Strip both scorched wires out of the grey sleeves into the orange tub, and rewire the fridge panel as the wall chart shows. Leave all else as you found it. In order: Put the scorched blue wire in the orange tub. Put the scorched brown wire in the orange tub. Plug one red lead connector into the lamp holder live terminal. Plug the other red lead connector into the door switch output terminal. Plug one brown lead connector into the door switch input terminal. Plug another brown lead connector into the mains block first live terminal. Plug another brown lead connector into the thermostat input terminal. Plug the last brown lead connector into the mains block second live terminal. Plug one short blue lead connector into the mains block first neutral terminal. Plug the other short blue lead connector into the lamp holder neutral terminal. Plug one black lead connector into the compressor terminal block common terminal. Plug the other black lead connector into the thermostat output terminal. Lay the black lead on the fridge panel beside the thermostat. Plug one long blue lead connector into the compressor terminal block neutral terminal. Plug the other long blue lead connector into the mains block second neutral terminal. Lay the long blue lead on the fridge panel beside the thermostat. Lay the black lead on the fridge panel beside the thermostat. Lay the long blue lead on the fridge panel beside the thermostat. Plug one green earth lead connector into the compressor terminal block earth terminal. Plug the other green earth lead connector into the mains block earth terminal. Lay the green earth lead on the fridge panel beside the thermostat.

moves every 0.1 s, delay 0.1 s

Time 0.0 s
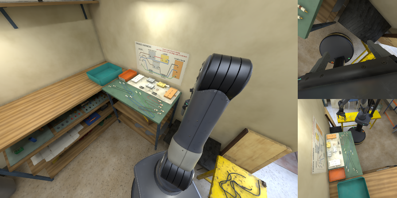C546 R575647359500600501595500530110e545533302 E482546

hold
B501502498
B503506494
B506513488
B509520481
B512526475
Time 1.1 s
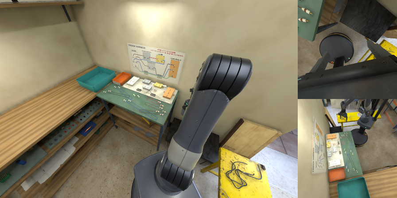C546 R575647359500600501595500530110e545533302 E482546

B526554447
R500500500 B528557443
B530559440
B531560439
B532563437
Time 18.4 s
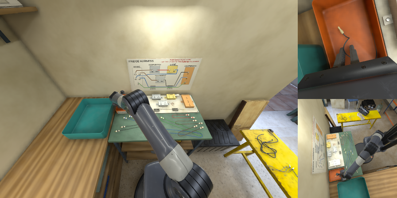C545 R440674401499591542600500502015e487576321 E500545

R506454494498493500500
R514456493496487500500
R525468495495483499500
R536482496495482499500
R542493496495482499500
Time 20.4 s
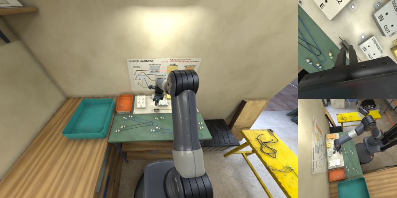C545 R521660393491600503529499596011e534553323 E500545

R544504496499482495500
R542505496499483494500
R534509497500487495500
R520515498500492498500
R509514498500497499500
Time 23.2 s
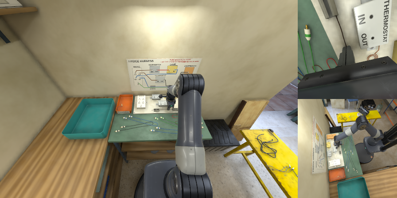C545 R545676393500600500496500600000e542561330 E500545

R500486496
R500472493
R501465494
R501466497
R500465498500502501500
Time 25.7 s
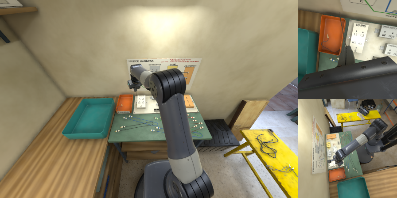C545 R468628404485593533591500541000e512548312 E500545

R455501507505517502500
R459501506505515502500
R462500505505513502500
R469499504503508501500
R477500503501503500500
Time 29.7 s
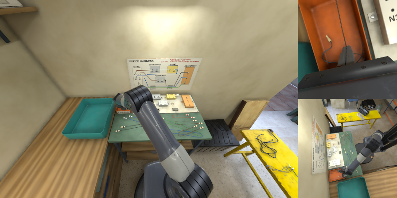C545 R448675397499591542600500502000e491570319 E500545

hold
hold
hold
hold
hold
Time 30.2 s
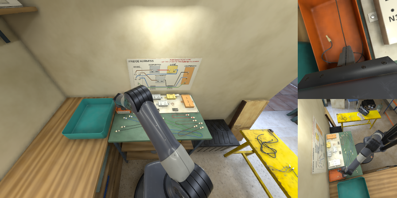C545 R448675397499591542600500502000e491570319 E500545

hold
hold
hold
hold
hold
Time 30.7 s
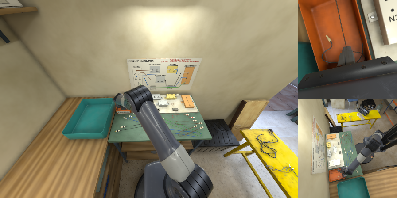C545 R448675397499591542600500502000e491570319 E500545

hold
hold
hold
hold
hold
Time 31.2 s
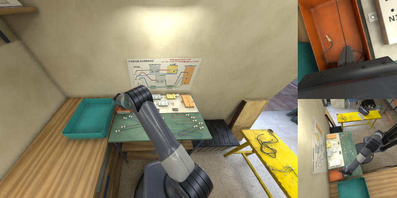C545 R448675397499591542600500502000e491570319 E500545

hold
R501499499500500500516
hold
hold
hold
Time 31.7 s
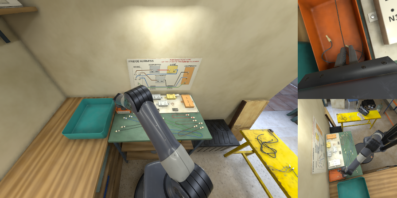C545 R448675397499591542600500502016e491570319 E500545

R501498499500500500508
R501481498
R502460495498499500500
R510453491495498500500
R521459489492497500500
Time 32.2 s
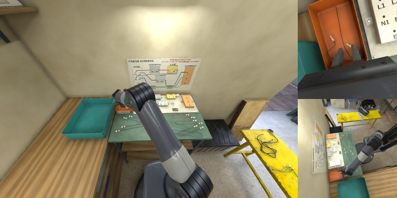C545 R450661395499592539600500504024e495561316 E500545

R533474486490496500500
R544490483489496499500
R549502482489497499500
R550506482489497499500
R550507483489496499500
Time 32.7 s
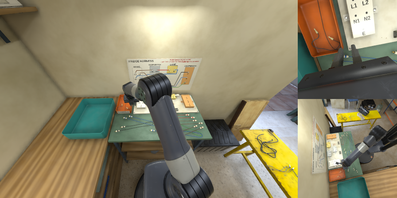C545 R473656386497598521599501510024e508551313 E500545

R550507483489496498500
R550507483489496498500
R550507483490496498500
R550507483490496498500
R550507482490497498500
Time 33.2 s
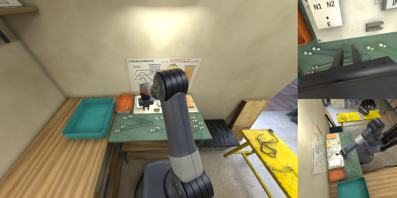C545 R500661377499600501598500519024e520548315 E500545

R550507482489497498500
R551507482489496497500
R550507483490496497500
R550507483490496497500
R550507483490496496500
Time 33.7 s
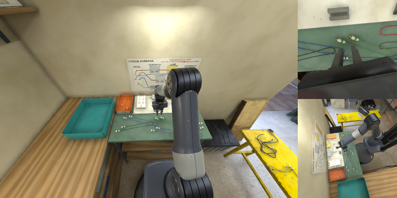C545 R527665368504598481597501525024e532549319 E500545

R550507482490496496500
R548507483490496497500
R545506485491497497500
R536505488494498497500
R526504490497499498500
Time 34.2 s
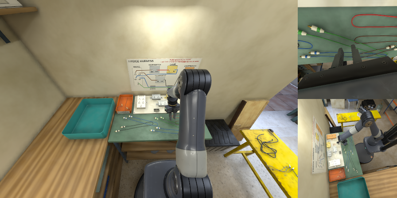C545 R552669360511593466595500531024e542552322 E500545

R514501494
R505500498
hold
hold
hold
hold
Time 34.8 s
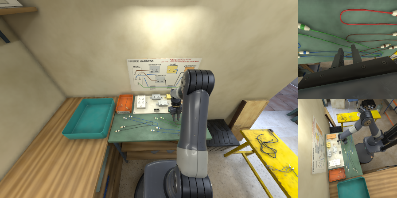C545 R555670358512593465595500531024e544552322 E500545

R515496504496490499504
R529493508493481497500
R532493509492477495500
R529494509492474494500
R527494509492474493500
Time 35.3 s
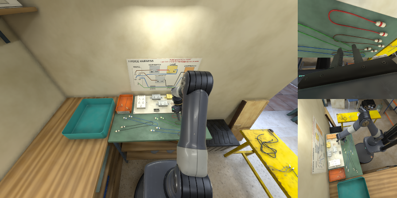C545 R568667362530587462579500561028e545556325 E500545

R527494508492474492500
R528494508493474492500
R528494508494474491500
R528494508496474490500
R528494508497473490500
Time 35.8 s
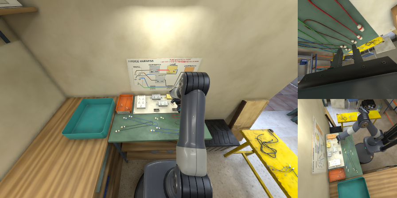C545 R583664367560576474540500591028e544557326 E500545

R527496507497474490500
R525500507498475490500
R517509505500482493500
R509516502500490496500
R504512500500496498500
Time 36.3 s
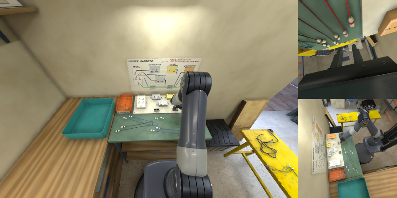C545 R594667371576565497504500600028e546558327 E500545

hold
hold
hold
R502508500500500500494
R504517501
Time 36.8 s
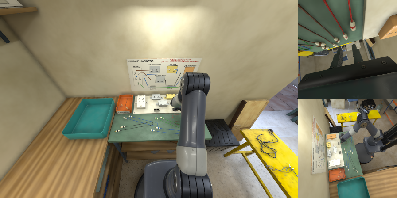C545 R595669371577564498503500600025e546559329 E500545

R504518502
R503515501501500500500
R502512499
R501509499
hold
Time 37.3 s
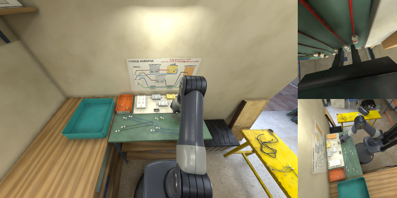C545 R596678371577564498503499600022e547565333 E500545

hold
hold
R500500499500500500478
hold
hold
hold
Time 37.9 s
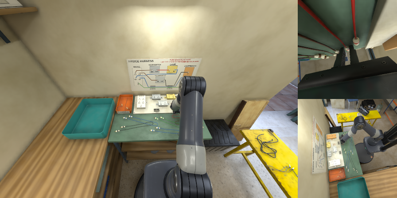C545 R596678371577564498503499600011e547566333 E500545

R501500500
hold
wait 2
R497484504501505507500
R493470509502511514500
R488471515502515518500
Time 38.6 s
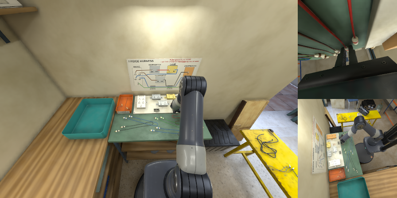C545 R595673373572569495509499600010e548560329 E500545

R483481521503517520500
R481487524505518521500
R480489525507518521500
R479491526509518520500
R479494526510518519500
